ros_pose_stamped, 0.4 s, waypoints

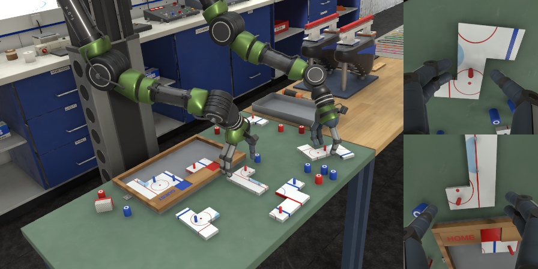R 472 61 49, 1 0 -100, -3 -100 0, 103, tips 0 -61 146, 12 59 147, -12 60 147. L 612 340 28, 0 0 -100, 92 -40 0, 58, tips 0 38 145, 12 -37 146, -12 -37 146. Base. Camera 1170 -701 693, -67 59 -46, 70 71 -10
right_pose: {position: {x: 0.4720, y: 0.0606, z: 0.0489}, orientation: {x: -1.000, y: 0.017, z: -0.004, w: 0.002}}
right_gripper: {position: 0.1033}
right_thumb: {thumb_x: 0.0000, thumb_y: -0.0609, thumb_z: 0.1457}
right_index: {index_x: 0.0115, index_y: 0.0594, index_z: 0.1470}
right_middle: {middle_x: -0.0115, middle_y: 0.0595, middle_z: 0.1468}
left_pose: {position: {x: 0.6123, y: 0.3395, z: 0.0279}, orientation: {x: 0.837, y: 0.547, z: 0.001, w: 0.002}}
left_gripper: {position: 0.0582}
left_thumb: {thumb_x: 0.0000, thumb_y: 0.0384, thumb_z: 0.1452}
left_index: {index_x: 0.0115, index_y: -0.0370, index_z: 0.1461}
left_middle: {middle_x: -0.0115, middle_y: -0.0369, middle_z: 0.1461}
base: {forward: 0.0000, left: 0.0000, turn_left: 0.000}

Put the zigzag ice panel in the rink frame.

right_pose: {position: {x: 0.4719, y: 0.0606, z: 0.0490}, orientation: {x: -1.000, y: 0.017, z: -0.004, w: 0.002}}
right_gripper: {position: 0.1038}
right_thumb: {thumb_x: 0.0000, thumb_y: -0.0612, thumb_z: 0.1457}
right_index: {index_x: 0.0115, index_y: 0.0598, index_z: 0.1469}
right_middle: {middle_x: -0.0115, middle_y: 0.0599, middle_z: 0.1468}
left_pose: {position: {x: 0.6126, y: 0.3399, z: 0.0181}, orientation: {x: 0.837, y: 0.547, z: 0.001, w: 0.002}}
left_gripper: {position: 0.0585}
left_thumb: {thumb_x: 0.0000, thumb_y: 0.0388, thumb_z: 0.1450}
left_index: {index_x: 0.0115, index_y: -0.0373, index_z: 0.1462}
left_middle: {middle_x: -0.0115, middle_y: -0.0373, middle_z: 0.1462}
base: {forward: -0.0001, left: 0.0000, turn_left: 0.000}
